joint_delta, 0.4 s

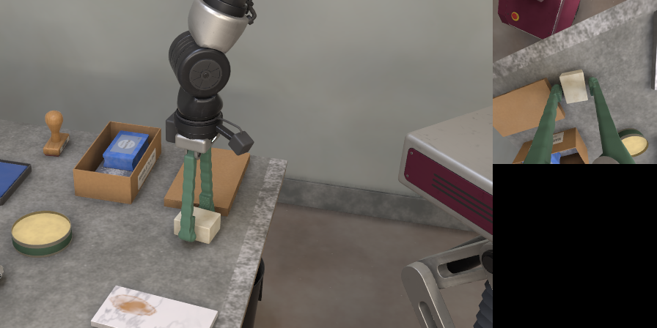R joints -43 56 10 104 -25 22 37, 360 390 26, 0 -1 -100, -58 82 0, 57. Torso joints 231. Camera -425 867 689, 69 -50 -52, -56 -83 5

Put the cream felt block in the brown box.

R501500500501500499500479
